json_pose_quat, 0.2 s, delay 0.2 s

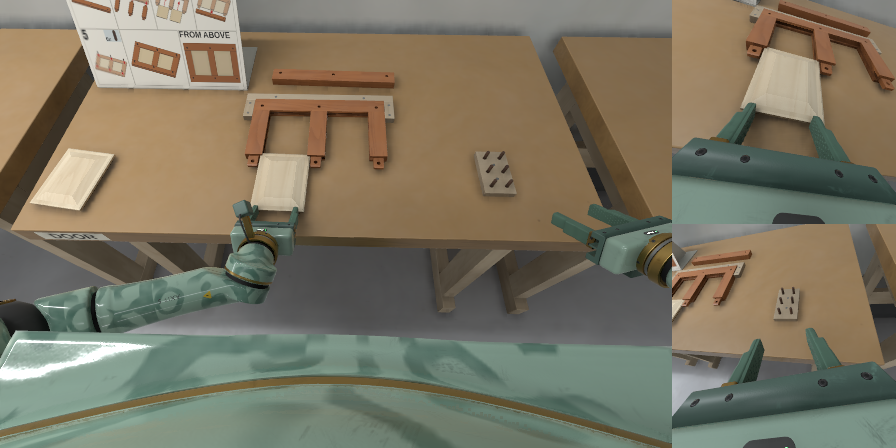R 366 -398 1006, 79 21 -58, 26 -97 0, 60. L 433 140 880, 86 -2 -50, -3 -100 1, 76. Base. Camera 97 1 1469, 47 1 -88, 2 -100 0
{"right": {"position": [0.366, -0.398, 1.006], "rotation": [0.060, -0.881, -0.114, -0.456], "gripper": 0.060}, "left": {"position": [0.433, 0.140, 0.880], "rotation": [0.009, 0.867, -0.010, 0.499], "gripper": 0.076}, "base": [0.000, 0.000, 0.000]}

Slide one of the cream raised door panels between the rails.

{"left": {"position": [0.475, 0.137, 0.880], "rotation": [0.005, 0.866, -0.005, 0.499]}}
